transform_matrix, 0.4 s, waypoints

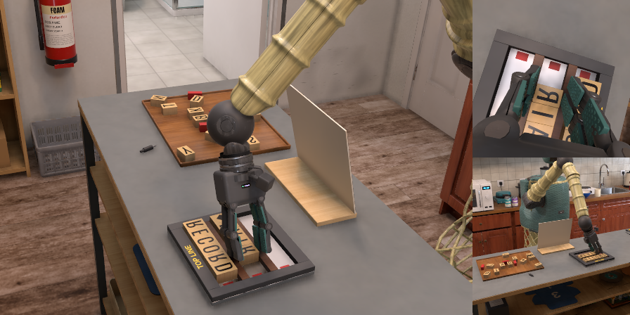R 797 -125 51, 5 42 -91, 99 -11 0, 45. Base. Camera 1303 589 752, -47 -72 -51, -85 53 4
matrix: 0.094 0.994 0.047 0.797 0.903 -0.105 0.416 -0.125 0.419 0.003 -0.908 0.051; gripper: 0.045
base: 0.000 0.000 0.000

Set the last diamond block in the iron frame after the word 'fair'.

matrix: 0.094 0.994 0.047 0.796 0.903 -0.105 0.417 -0.125 0.419 0.003 -0.908 0.062
